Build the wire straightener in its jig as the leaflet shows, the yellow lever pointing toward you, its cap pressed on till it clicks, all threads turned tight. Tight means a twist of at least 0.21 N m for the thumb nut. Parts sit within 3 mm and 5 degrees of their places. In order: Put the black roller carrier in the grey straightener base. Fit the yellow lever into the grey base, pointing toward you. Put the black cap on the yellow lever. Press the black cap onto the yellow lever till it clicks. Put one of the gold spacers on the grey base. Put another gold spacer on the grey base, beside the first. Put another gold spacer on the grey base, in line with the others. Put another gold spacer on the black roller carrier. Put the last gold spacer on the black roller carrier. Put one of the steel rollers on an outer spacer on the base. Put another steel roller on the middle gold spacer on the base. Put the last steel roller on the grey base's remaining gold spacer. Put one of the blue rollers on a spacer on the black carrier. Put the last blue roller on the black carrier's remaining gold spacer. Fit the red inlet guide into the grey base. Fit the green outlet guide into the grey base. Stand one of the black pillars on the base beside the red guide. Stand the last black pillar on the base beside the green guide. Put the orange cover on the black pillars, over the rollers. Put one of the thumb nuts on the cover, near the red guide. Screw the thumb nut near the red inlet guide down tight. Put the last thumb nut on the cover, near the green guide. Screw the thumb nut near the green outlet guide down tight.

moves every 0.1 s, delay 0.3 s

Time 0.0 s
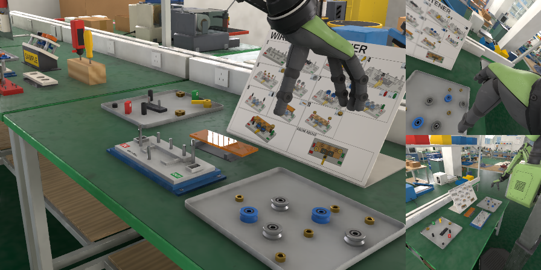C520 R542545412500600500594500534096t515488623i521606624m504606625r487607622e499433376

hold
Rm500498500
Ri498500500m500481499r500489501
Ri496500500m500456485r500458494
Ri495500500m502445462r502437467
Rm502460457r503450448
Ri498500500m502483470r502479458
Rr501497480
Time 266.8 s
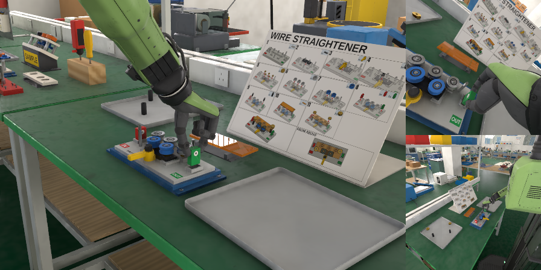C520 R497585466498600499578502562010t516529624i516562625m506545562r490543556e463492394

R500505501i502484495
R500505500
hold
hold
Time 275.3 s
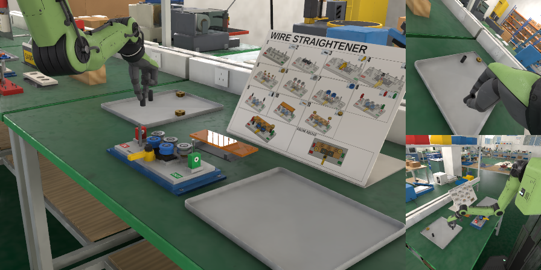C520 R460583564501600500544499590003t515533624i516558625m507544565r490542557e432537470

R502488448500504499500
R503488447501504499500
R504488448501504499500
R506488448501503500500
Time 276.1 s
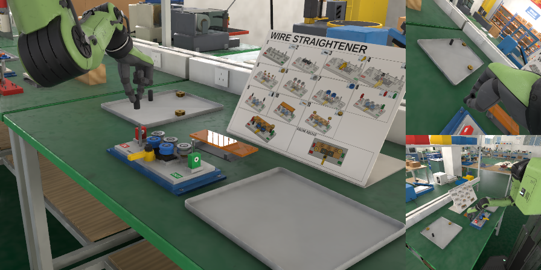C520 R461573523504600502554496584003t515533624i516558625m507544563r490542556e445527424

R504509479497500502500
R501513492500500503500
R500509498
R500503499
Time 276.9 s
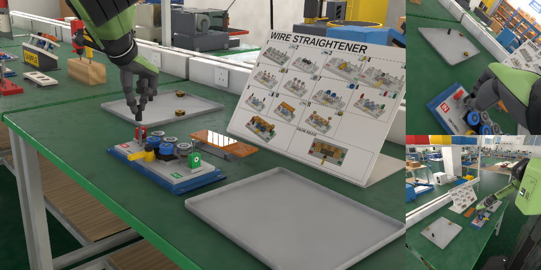C520 R465573499500600499554500584004t515533624i516558625m507545563r490543556e465503409

R501503499498506501500
R501505500
R500506500
R500506500
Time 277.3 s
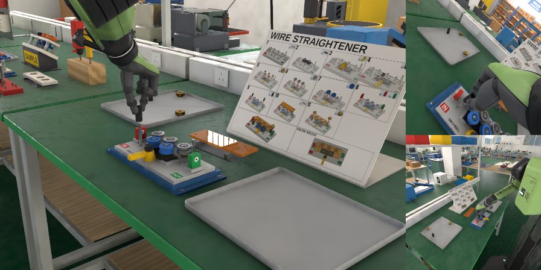C520 R465573499500600499555501583004t515533624i516558625m507545563r490543556e465503409

R500505500
R500505500500499500500
R500506500
R500506501
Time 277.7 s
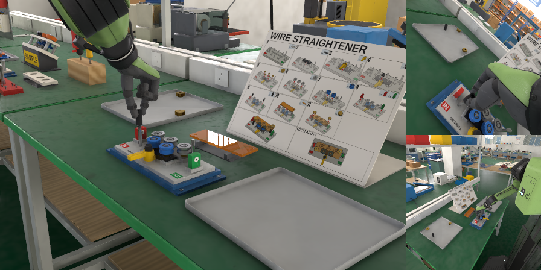C520 R465575499499600498559502581004t515533624i516558625m507545563r490543556e461506409

R500506501500499500500
R500506500
R499506500
R499505500500499500500
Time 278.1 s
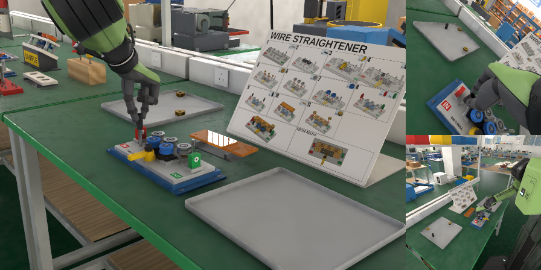C520 R466578499499600498558502581004t515533624i516558625m507545563r490543556e460508409

R500505500
R500506500
R500506500
R500506500500499500500
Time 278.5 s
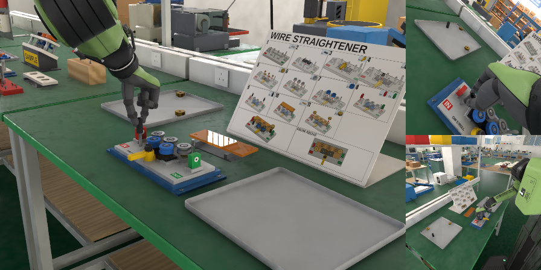C520 R465580499499600498558502582004t515533624i516558625m507545563r490543556e457510409

R500506500
R500506500
R500505500
R500505500
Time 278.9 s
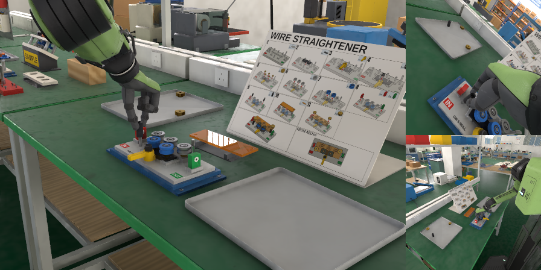C520 R465583499499600498557502582004t515533624i516558625m507545563r490543556e456511409

R500506500500499500500
R500506500
R499506500t503512496i501490497
R499506501
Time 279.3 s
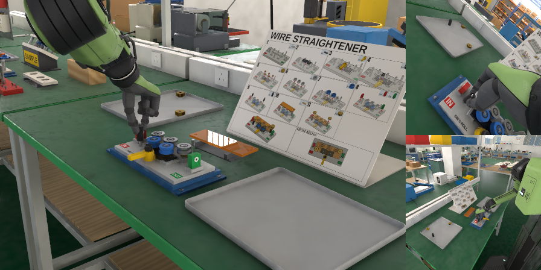C520 R466585499499600498556502583004t515533624i516558625m507545563r490543556e454512409

R500506500
hold
R500501501
hold
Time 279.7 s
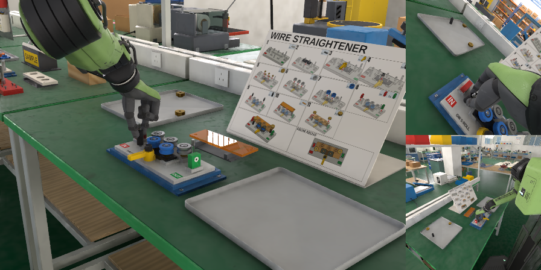C520 R465588499499600498556503583004t516533624i516559626m507545563r490543556e452514410

hold
R500499501t500508498i501492498
Rt500503499i500497499
R500499500t500499500i500501500
Rt501498500i500502500
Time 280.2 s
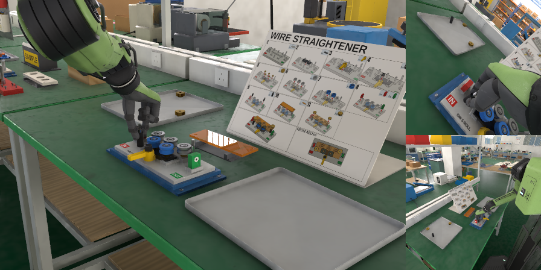C520 R466589499499600498556503583004t516533624i516559626m507545563r490543556e451514410

Rt501497500i500504500
Rt500497500i499504500
Ri499505500m500500502r500499502
Rt499499500m500501504r500499505
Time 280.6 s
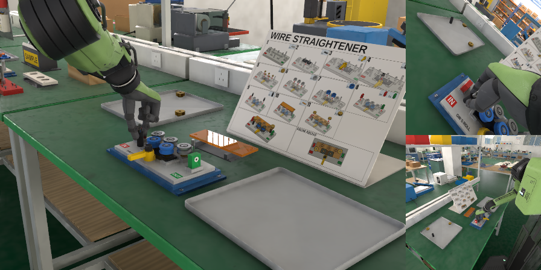C520 R466588499499600498555502583007t516531624i516560626m507545563r490543556e452514410

R500492500501499500500t499500500i500501500m500499505r500499505
R500478500502498500500m499498507r500499505
R498466506502499499500m499499506r500499505
R496460517502500497500m499500505r500499504
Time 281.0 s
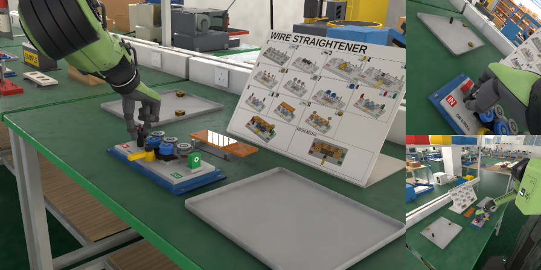C520 R466588499499600498555502583012t516528624i515565626m507545565r490542558e452514410

R493464531502501496500m500500502r500499503
R489475544502502496500m500500502
R488484553500501497500
R490487556
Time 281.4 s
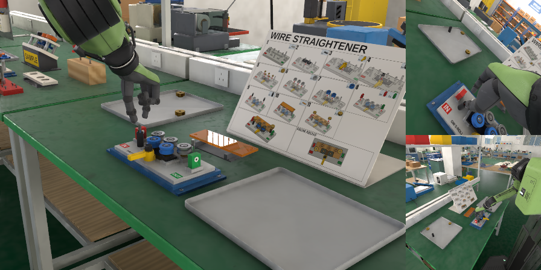C520 R465576502501600500554499584011t516528624i515566626m506544572r490541564e459509410

R493488556499498499500
R496488556498497500500
R498487556498497501500
R499486556499497501500
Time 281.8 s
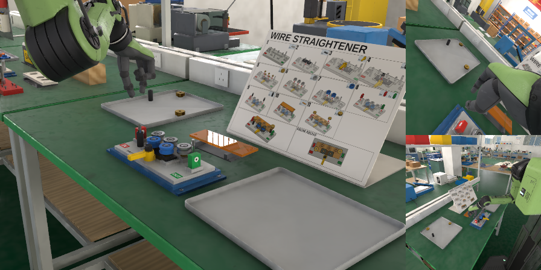C520 R462568520505600501555496583011t516528624i515565626m506544574r490540566e446528427

R499486555500496501500
R500486555500496501500
R501485555500496501500
R502485555501496501500
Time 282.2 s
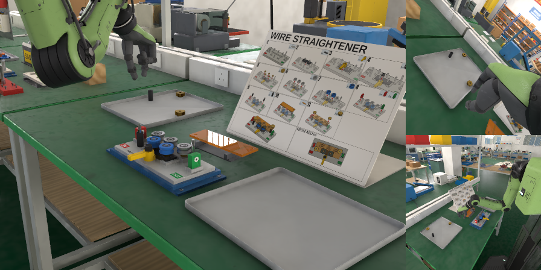C520 R461562546504600499552499586011t516528624i515565626m506544574r490540566e439536455

R502486555501496501500
R501486555501496501500
R501485555501496501500
R501485555500496501500
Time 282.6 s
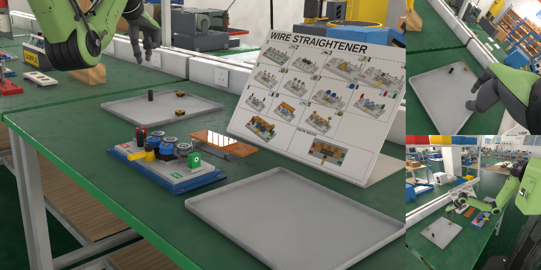C520 R462556569503600499546500589011t516528624i515565626m506544574r490540566e437534480

R501488553501496501500
R500492548502496500500
R499501535502497500500
R500510519501498500500
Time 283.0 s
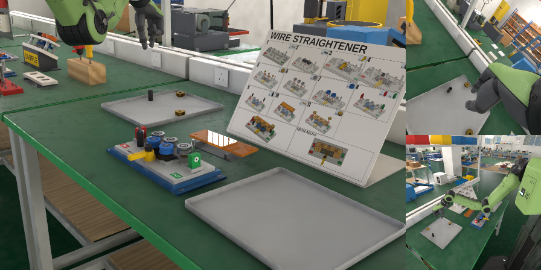C520 R463551592501600499541501591011t516528624i515565626m506544574r490540566e437524502

R501513506
R501507500500500500500
R500502499
hold
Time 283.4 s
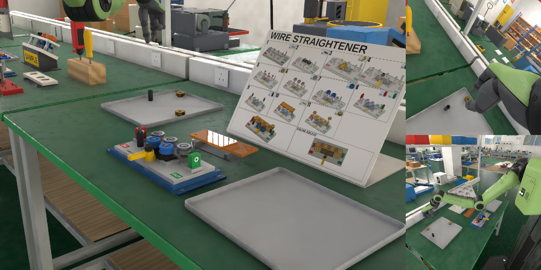C520 R463550607500600500537500593011t516528624i515565626m506544574r490540566e437515515

hold
R500502500
R500506500e500507499
R500513499e500515499
R500520500e500521499
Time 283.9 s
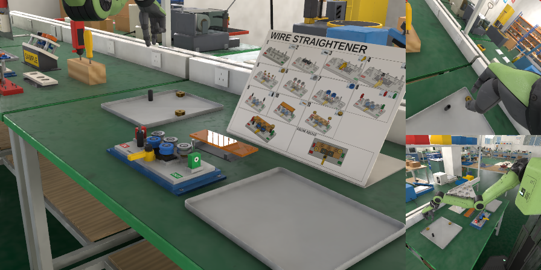C520 R463552608500600500536500593011t516528624i515565626m506544574r490540566e437515515

R500525500e500523499
R500528500e500523499
R500526500e500522499
R500522500e500521500
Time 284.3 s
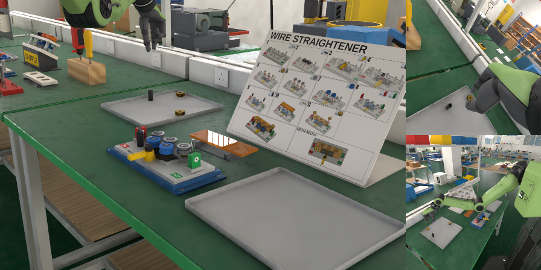C520 R463557608500600500536500593011t516528624i515565626m506544574r490540566e437520515

R500520500e500521500
R500520500e500521500
R500520500e500521500
R500520500e500521500
